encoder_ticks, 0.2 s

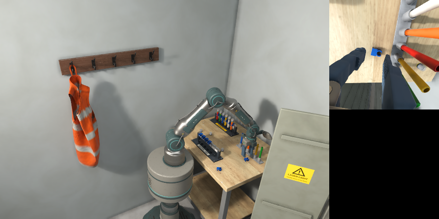R joints 12 33 103 3 37 75, 600 -108 66, 13 1 -99, 99 1 13, 47. Torso joints 192. Base. Camera -415 -1244 1218, 25 84 -49, 96 -29 0
2180,2424,3218,2087,2464,2905,47,192,0,0,2048

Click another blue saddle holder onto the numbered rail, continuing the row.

2182,2444,3219,2086,2436,2904,47,192,0,0,2048
